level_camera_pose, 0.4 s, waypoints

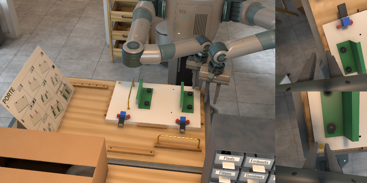R 300 1088 1324, 0 100 0, -92 0 39, 21. L 325 1005 1127, 0 100 0, -95 0 31, 30. Base. Camera 1935, -1 65 76, 100 1 0
R575772581500600500408500539021 L581751532500600500405500531030 B500500500

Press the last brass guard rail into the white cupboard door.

R574769581500600500408500539021
